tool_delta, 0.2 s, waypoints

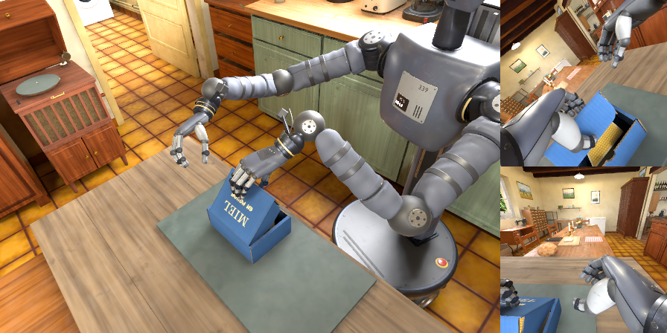R -206 588 677, 14 72 -68, -86 -25 -44, 38, tips 15 20 125, 21 74 125, 4 73 126, -13 74 122, -28 76 109. L -60 620 592, -29 95 -11, 90 31 31, 53, tips 17 -12 124, 21 -81 126, 4 -79 125, -13 -80 121, -28 -82 110. Base. Camera 766, -6 68 73, 100 9 0

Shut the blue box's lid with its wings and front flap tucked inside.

R498498494500500500501t500500500i500500500m500501500r500500500l500500500 L501506511503500500497t499497500i500501500r500502500l500501500 B500500500
